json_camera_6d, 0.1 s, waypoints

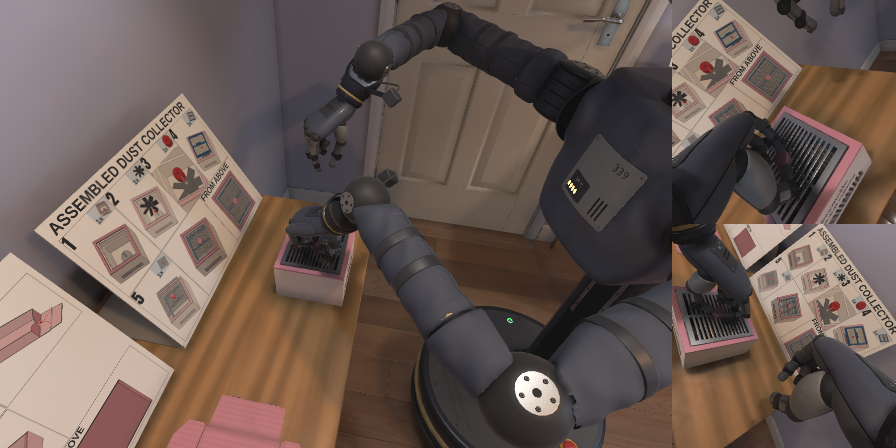R -21 -128 820, -3 72 69, -88 30 -36, 7, tips 15 31 125, 15 63 126, 6 44 75, -10 40 66, -22 39 60. L -40 49 752, -5 71 70, 79 46 -41, 8, tips 18 -31 106, 18 -62 107, 7 -45 62, -10 -43 56, -22 -42 51. Camera 1383, 3 -72 -69
{"right": {"position": [-0.021, -0.128, 0.820], "rotation": [0.464, 0.623, -0.629, -0.885, 0.300, -0.356], "gripper": 0.007, "thumb": [0.015, 0.031, 0.125], "index": [0.015, 0.063, 0.126], "middle": [0.006, 0.044, 0.075], "ring": [-0.010, 0.040, 0.066], "little": [-0.022, 0.039, 0.060]}, "left": {"position": [-0.040, 0.049, 0.752], "rotation": [0.611, -0.533, 0.586, 0.790, 0.458, -0.407], "gripper": 0.008, "thumb": [0.018, -0.031, 0.106], "index": [0.018, -0.062, 0.107], "middle": [0.007, -0.045, 0.062], "ring": [-0.010, -0.043, 0.056], "little": [-0.022, -0.042, 0.051]}}

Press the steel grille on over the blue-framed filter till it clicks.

{"right": {"position": [-0.023, -0.127, 0.821], "rotation": [0.464, 0.622, -0.630, -0.885, 0.301, -0.355], "gripper": 0.007, "thumb": [0.015, 0.031, 0.125], "index": [0.015, 0.063, 0.126], "middle": [0.006, 0.044, 0.075], "ring": [-0.010, 0.040, 0.066], "little": [-0.021, 0.039, 0.060]}, "left": {"position": [-0.041, 0.066, 0.768], "rotation": [0.604, -0.544, 0.582, 0.797, 0.441, -0.414], "gripper": 0.000, "thumb": [0.018, -0.035, 0.104], "index": [0.019, -0.055, 0.104], "middle": [0.007, -0.045, 0.062], "ring": [-0.010, -0.044, 0.055], "little": [-0.021, -0.041, 0.051]}}
